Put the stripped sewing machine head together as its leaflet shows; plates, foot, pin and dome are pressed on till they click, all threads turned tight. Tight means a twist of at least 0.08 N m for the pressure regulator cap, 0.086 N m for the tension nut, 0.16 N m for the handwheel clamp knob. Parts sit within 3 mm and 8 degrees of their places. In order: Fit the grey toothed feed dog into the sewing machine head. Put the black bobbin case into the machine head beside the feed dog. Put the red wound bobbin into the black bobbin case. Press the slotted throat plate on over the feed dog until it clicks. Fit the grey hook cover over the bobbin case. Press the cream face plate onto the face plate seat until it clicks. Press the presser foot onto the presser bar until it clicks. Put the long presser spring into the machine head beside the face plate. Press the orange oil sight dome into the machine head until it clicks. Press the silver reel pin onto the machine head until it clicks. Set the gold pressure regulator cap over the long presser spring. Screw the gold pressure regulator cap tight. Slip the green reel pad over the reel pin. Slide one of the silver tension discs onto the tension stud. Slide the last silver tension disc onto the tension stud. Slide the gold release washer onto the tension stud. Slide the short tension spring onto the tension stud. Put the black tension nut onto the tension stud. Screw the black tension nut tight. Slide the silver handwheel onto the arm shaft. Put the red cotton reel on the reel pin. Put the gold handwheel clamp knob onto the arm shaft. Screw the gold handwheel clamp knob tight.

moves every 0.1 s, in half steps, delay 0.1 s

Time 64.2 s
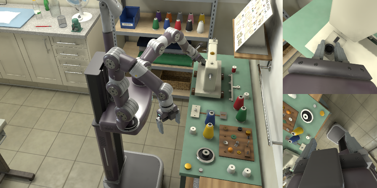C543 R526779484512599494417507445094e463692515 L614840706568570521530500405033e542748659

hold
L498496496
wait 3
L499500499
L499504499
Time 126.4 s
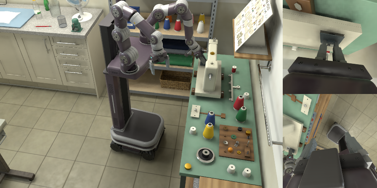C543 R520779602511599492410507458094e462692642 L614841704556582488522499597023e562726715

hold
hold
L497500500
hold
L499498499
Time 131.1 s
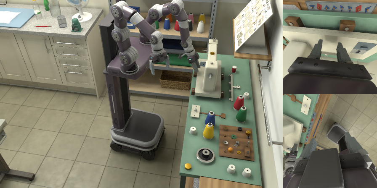C543 R520779602511599492410507458094e462692642 L593835670537589474542509590047e549719696

L470498396503514508500
L472496395503514505500
Re500498500 L471498394503514505500e472524454
L472498395504512504500
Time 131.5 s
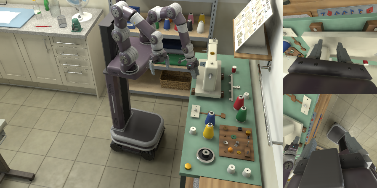C543 R520779602511599492410507458094e462692642 L588835647529592474551508586047e544722685

L471500394504512501500
L474502394503512500500
L479504394500512497500
L482508393498512493500
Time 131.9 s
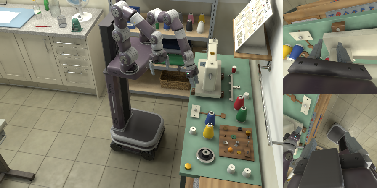C543 R520779601511599492410507458094e462692642 L583836624526593475558505581047e540730674

L487512397496512489500
L491516396493512483500
L493520403492512482500
L493520414491510484500
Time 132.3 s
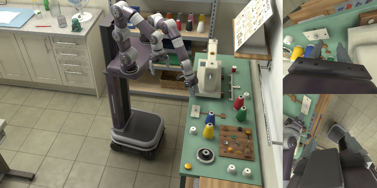C543 R520779601511599492410507458094e462692642 L580839602532590471565501576047e535742663

L496514435489508485500
L499510456491508489500
L500506473494504492500
L499502483496502496500
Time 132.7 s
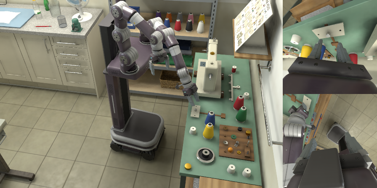C543 R520779601511599492410507458094e462692642 L580842590538586465569499572047e534749659

L498500493497502497500
hold
hold
hold
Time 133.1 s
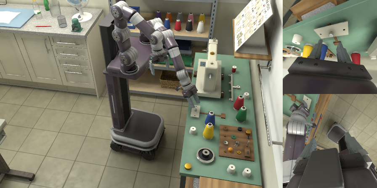C543 R520779601511599492410507458094e462692642 L579843587539584463570499571047e533751659

hold
hold
L500498503
L502498504
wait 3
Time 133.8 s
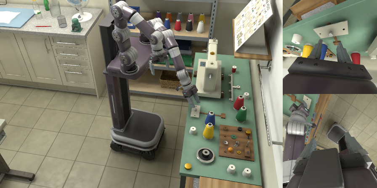C543 R520779601511599492410507458094e462692642 L580843587539584463570499571047e533751659

L500506500500500500496
L503518497500500500486
L505528494
L508534494
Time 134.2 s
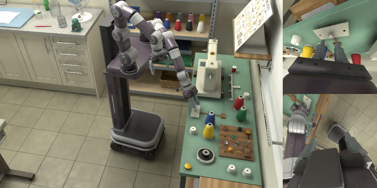C543 R520779601511599492410507458094e462692642 L580846587539584463570499571033e534753658

L505532497
L501528499
L499520501
L499510501
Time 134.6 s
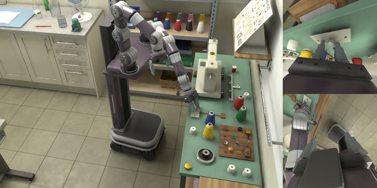C543 R520779601511599492410507458094e462692642 L581854586539584463570499571033e535762657

hold
hold
hold
L499498501499500501467
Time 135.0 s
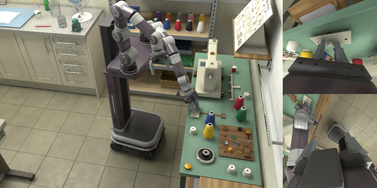C543 R520779601511599492410507458094e462692642 L581854586539584463570499571033e535762657

hold
hold
hold
L500494503
L500486503
